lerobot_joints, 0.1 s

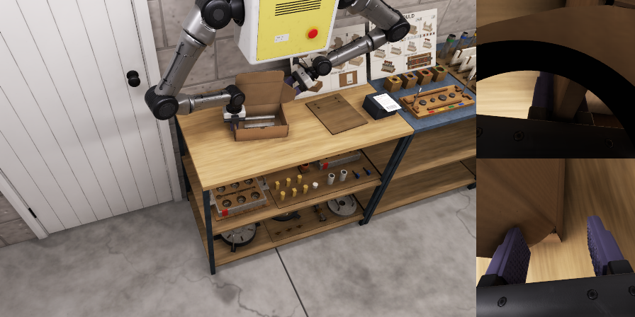R joints 5 62 -84 127 29 -11 -20, 113 -127 143, 5 82 -56, 100 -6 0, 62. L joints -7 40 -75 119 3 -78 66, 77 149 28, 0 0 -100, -21 -98 0, 9. Torso joints 756. Base. Camera -1050 548 1153, 62 -23 -75, -34 -94 1
{"right_j1.pos": 5.0, "right_j2.pos": 62.0, "right_j3.pos": -84.0, "right_j4.pos": 127.1, "right_j5.pos": 29.1, "right_j6.pos": -10.9, "right_j7.pos": -20.0, "right_grip.pos": 66, "left_j1.pos": -7.1, "left_j2.pos": 40.3, "left_j3.pos": -74.8, "left_j4.pos": 118.5, "left_j5.pos": 3.1, "left_j6.pos": -78.0, "left_j7.pos": 65.8, "left_grip.pos": 10, "t1.pos": 756.1, "forward.pos": 0.0, "left.pos": 0.0, "turn_left.pos": 0.0}

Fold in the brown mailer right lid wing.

{"right_j1.pos": -0.3, "right_j2.pos": 57.3, "right_j3.pos": -80.6, "right_j4.pos": 123.1, "right_j5.pos": 27.0, "right_j6.pos": -2.7, "right_j7.pos": -19.3, "right_grip.pos": 66, "left_j1.pos": -7.2, "left_j2.pos": 40.1, "left_j3.pos": -74.6, "left_j4.pos": 118.5, "left_j5.pos": 3.2, "left_j6.pos": -78.1, "left_j7.pos": 66.1, "left_grip.pos": 0, "t1.pos": 756.0, "forward.pos": 0.0, "left.pos": -0.2, "turn_left.pos": 0.0}
